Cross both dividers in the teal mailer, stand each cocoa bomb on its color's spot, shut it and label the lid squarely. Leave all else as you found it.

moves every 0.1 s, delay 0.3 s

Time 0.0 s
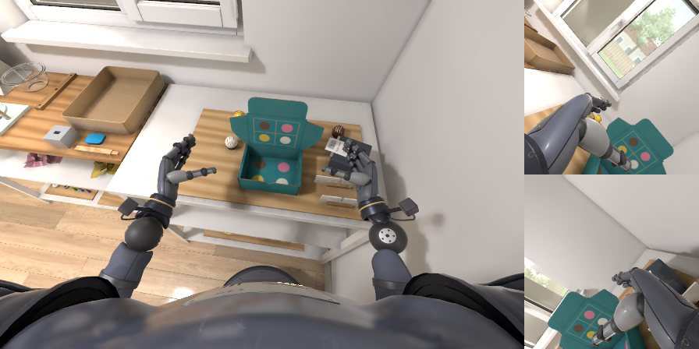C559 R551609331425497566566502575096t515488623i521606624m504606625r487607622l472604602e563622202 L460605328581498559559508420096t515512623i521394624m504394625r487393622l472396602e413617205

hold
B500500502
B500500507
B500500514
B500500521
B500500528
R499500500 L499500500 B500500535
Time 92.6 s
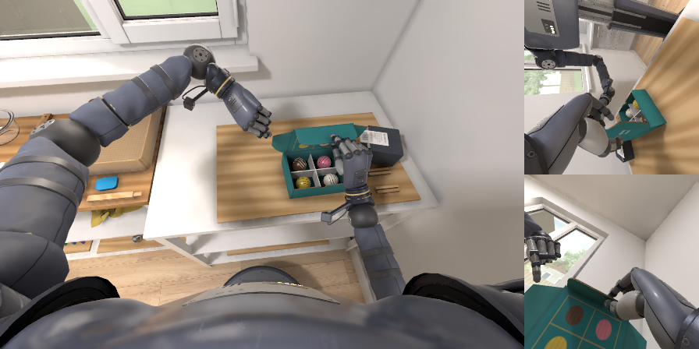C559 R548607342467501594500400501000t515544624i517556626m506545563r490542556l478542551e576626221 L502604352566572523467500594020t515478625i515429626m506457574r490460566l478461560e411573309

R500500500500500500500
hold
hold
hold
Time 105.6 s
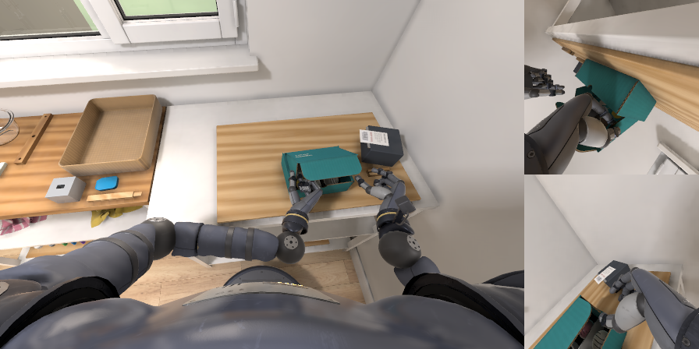C559 R576624326460541582589494546026t515518625i515575626m506544574r490540566l478539559e603606202 L525631330473487595411464470000t517461624i518447626m506455562r490457556l478458551e439619279

R504486535494485491500
R499483532493485491500
R494481528493486491500
R489481522492486491500
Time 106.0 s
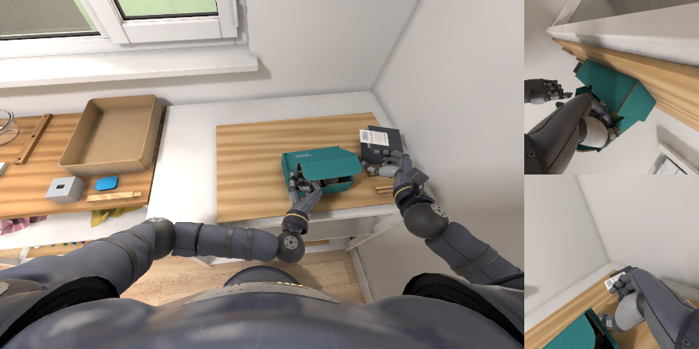C559 R579619339450552569574485565026t515518625i515575626m506544574r490540566l478539559e625591219 L525631330473487595411464470000t517461624i518447626m506455562r490457556l478458551e439619279

R486481516492486491500
R482481507491486492500
R478481500491485492500
R475483494491485492500
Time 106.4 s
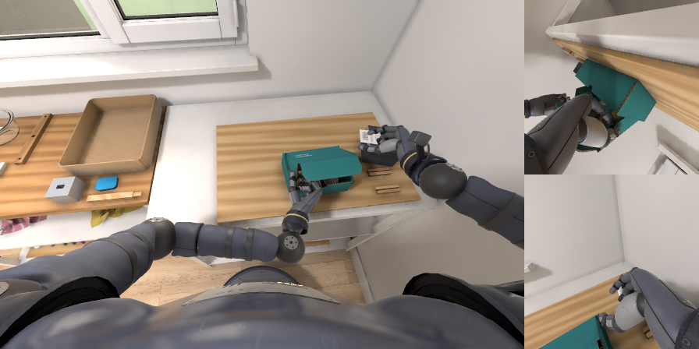C559 R576612349445566551556484581026t515518625i515575626m506544574r490540566l478539559e636572240 L525631330473487595411464470000t517461624i518447626m506455562r490457556l478458551e439620279

R473485489492485492500
R472488485492485493500
R473490483491485493500 Lt497479491i502520491
R474493483491485493500
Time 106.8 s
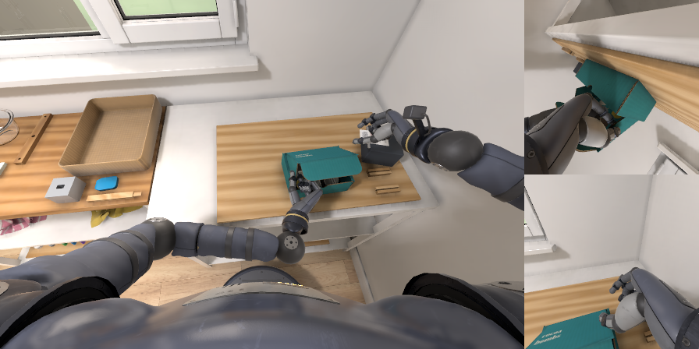C559 R566605348445578530536490593026t515518625i515575626m506544574r490540566l478539559e638565250 L525631330473487595411464470000t517461624i518447626m506455562r490457556l478458551e439619279

R476495484491484493500
R479500486492484493500 L500500501
R482504488492485493500
R486510491491485494500
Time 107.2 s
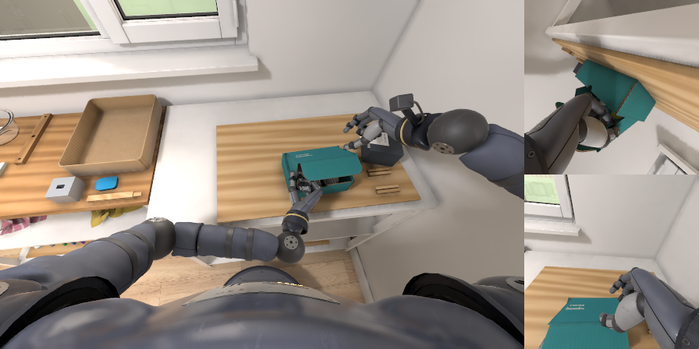C559 R555601339450586508514499599026t515518625i515575626m506544574r490540566l478539559e636568256 L525631330473487595412464470000t516461624i517447625m506455562r490457556l478458551e439620279

R490515495492485494500
R494519498494487495500
R497521499496491497500
R500519500498496499500
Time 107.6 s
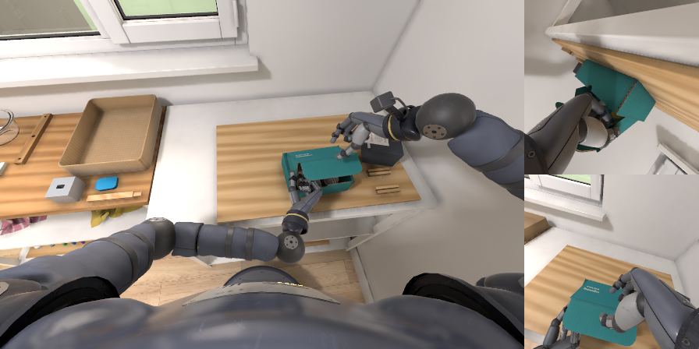C559 R548604334460590486491511599026t515518625i515575626m506544574r490540566l478539559e632573265 L525631330473487595412464470000t516461624i517447626m506455562r490457556l478458551e439619279

R500515500499499500500
R500508500
R500503500
hold
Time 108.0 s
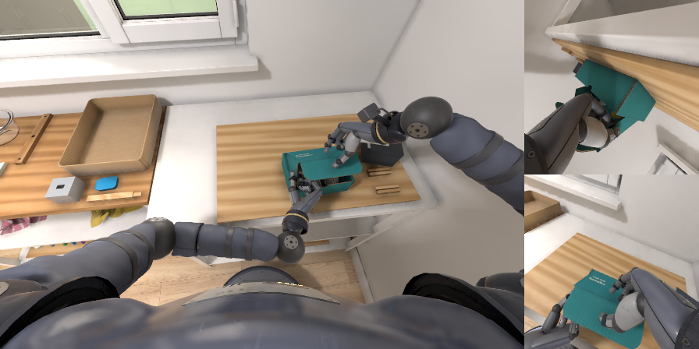C559 R547612333465591477481517597026t515518625i515575626m506544574r490540566l478539559e629577268 L525631330473487595412464470000t516461624i517447626m506455562r490457556l478458551e439619279

hold
Lt499489496i502511496
Lt500499500i500501500
Lt500502500i500499500
Lt500503500i500498500
Lt500503499i500496499
Lt500507499i499491499m500500502r500501502l500501501
Lt499515500i498483500m500503504r501503503l501502505
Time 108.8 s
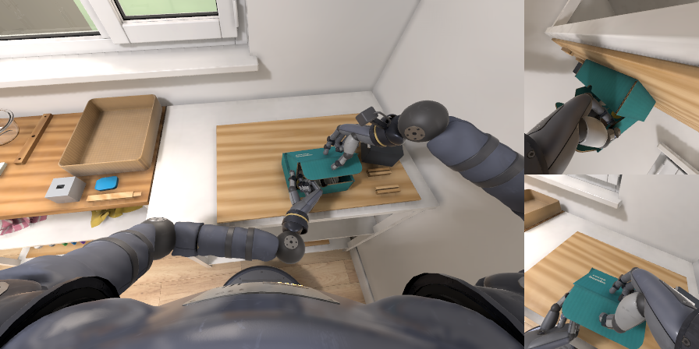C559 R547614333465591477481517597026t515518625i515575626m506544574r490540566l478539559e629578267 L525631330473487595412464470000t517462625i516446626m506455562r490457556l478458551e439619279

Lt499515500i499483500m500501505r500501505l500501503
Lm500501508r500501503l501502504
Lr500500502l501502503
Lm500500505r500500502l501501504
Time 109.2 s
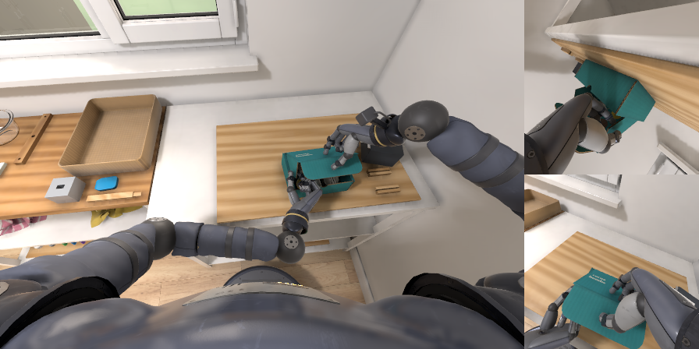C559 R547614333465591477481517597026t515518625i515575626m506544574r490540566l478539559e629578267 L525631330473488595412464470009t516470624i516436625m507456564r490459558l478459553e439619279

Lm500500503r500500502l500500502
Rt500501499 L501501496r500500502l500500502
L502502488r500500502
L502502479499500500500r500500502e502504494
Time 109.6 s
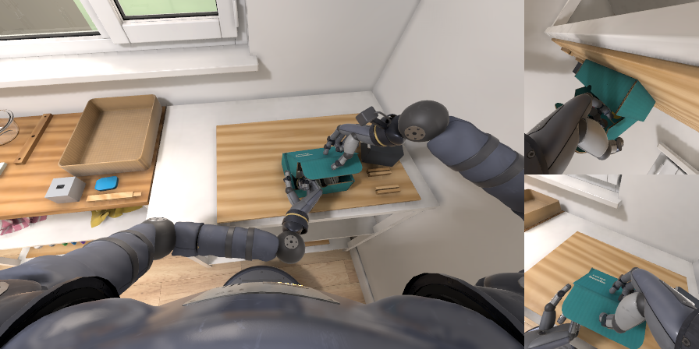C559 R547614333465591477481517597026t515518625i515575626m506544574r490540566l478539559e629578267 L525631330473487595412464470024t515480624i515425625m507457572r490459562l479461557e439619279

Rt499500500 L500502472r500500502e501505491
L495500474495501498500
L487497481490502494500
L478494493486502492500
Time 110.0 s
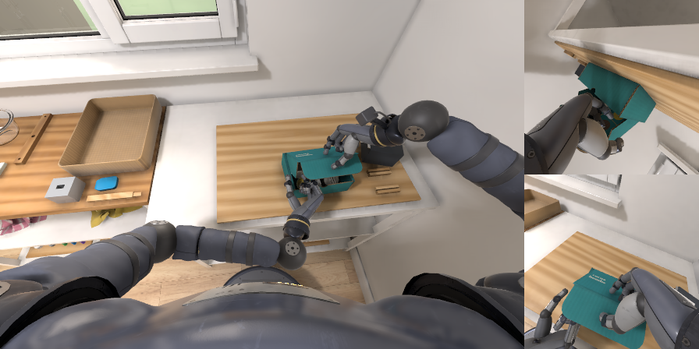C559 R547614333465591477481517597025t515519624i515575626m506544574r490540566l478539559e629578267 L526631325473488596412464471025t515481624i515425625m507457574r490459564l478461559e440620277

L470491506484503492500
L467489518483503491500
L467489524483502491500e458480514
L472490526484501491500e464477515
